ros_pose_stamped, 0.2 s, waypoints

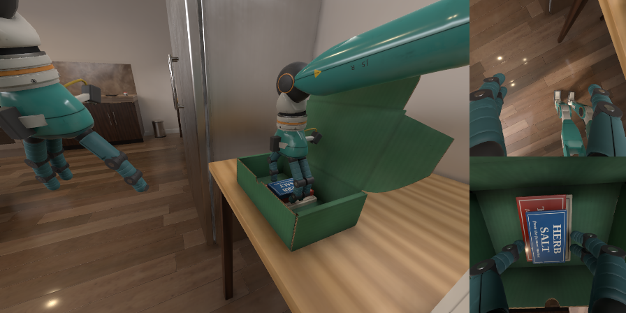R 568 -61 42, 2 -3 -100, -87 -49 0, 72, tips 0 -46 145, 12 43 146, -12 44 146. L 402 267 130, 23 0 -97, 1 -100 0, 126, tips 0 75 145, 12 -74 146, -12 -74 146. Base. Head 8 23. Camera 200 13 271, 91 13 -39, 14 -99 0
right_pose: {position: {x: 0.5684, y: -0.0607, z: 0.0416}, orientation: {x: 0.864, y: -0.503, z: 0.015, w: 0.008}}
right_gripper: {position: 0.0719}
right_thumb: {thumb_x: 0.0000, thumb_y: -0.0455, thumb_z: 0.1448}
right_index: {index_x: 0.0115, index_y: 0.0434, index_z: 0.1465}
right_middle: {middle_x: -0.0115, middle_y: 0.0436, middle_z: 0.1461}
left_pose: {position: {x: 0.4017, y: 0.2665, z: 0.1296}, orientation: {x: 0.993, y: 0.004, z: 0.118, w: 0.000}}
left_gripper: {position: 0.1261}
left_thumb: {thumb_x: 0.0000, thumb_y: 0.0750, thumb_z: 0.1455}
left_index: {index_x: 0.0115, index_y: -0.0741, index_z: 0.1464}
left_middle: {middle_x: -0.0115, middle_y: -0.0744, middle_z: 0.1463}
base: {forward: 0.0000, left: 0.0000, turn_left: 0.000}
head: {pan: 0.139, tilt: 0.401}

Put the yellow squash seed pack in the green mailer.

right_pose: {position: {x: 0.5674, y: -0.0609, z: 0.0476}, orientation: {x: 0.864, y: -0.503, z: 0.015, w: 0.008}}
right_gripper: {position: 0.0717}
right_thumb: {thumb_x: 0.0000, thumb_y: -0.0450, thumb_z: 0.1448}
right_index: {index_x: 0.0115, index_y: 0.0445, index_z: 0.1464}
right_middle: {middle_x: -0.0115, middle_y: 0.0445, middle_z: 0.1461}
left_pose: {position: {x: 0.4018, y: 0.2664, z: 0.1293}, orientation: {x: 0.993, y: 0.005, z: 0.120, w: -0.003}}
left_thumb: {thumb_x: 0.0000, thumb_y: 0.0750, thumb_z: 0.1449}
left_index: {index_x: 0.0115, index_y: -0.0742, index_z: 0.1462}
left_middle: {middle_x: -0.0115, middle_y: -0.0743, middle_z: 0.1463}
base: {forward: 0.0001, left: -0.0003, turn_left: 0.000}
head: {pan: 0.137, tilt: 0.401}
